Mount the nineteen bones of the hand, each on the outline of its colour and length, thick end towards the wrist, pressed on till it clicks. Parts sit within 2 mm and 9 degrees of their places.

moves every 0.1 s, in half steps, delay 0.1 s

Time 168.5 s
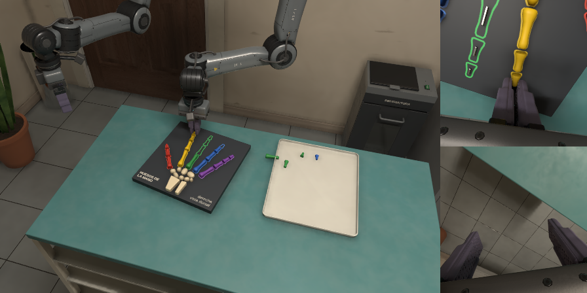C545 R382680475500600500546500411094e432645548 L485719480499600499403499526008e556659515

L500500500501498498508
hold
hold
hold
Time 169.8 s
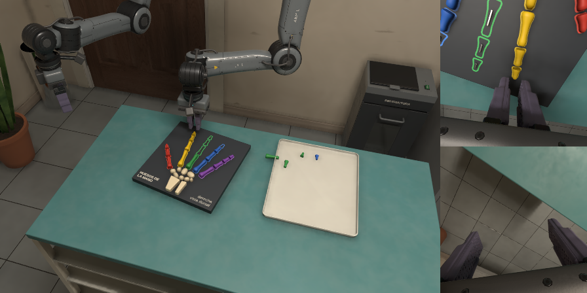C545 R383680475500600500546500411094e432645548 L485712480500600500404500527016e559658504

L544484483503540499500e554502504
L564494474502556501500e565508531
L579498466500570500500e571504539
L589500463500580500500e570500543
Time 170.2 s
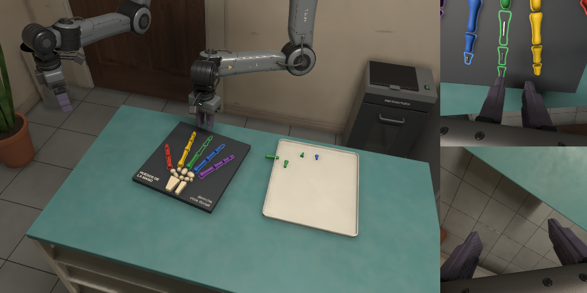C545 R383680475501600500546500411094e432645548 L496709475500600501419500559027e569658502

L592502462500582500500
L593502463500584500500
L595500465500586500500
L595500465498584499500
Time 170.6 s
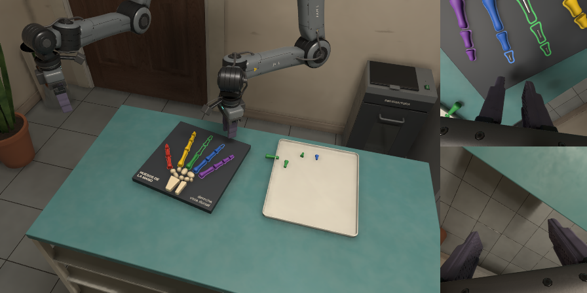C545 R383680475501600500546499411094e432645548 L517709467500600501470499595027e583658513

L594500467498584499500
L594502467500586500500
L595502470500586500500
L596500472500584500500
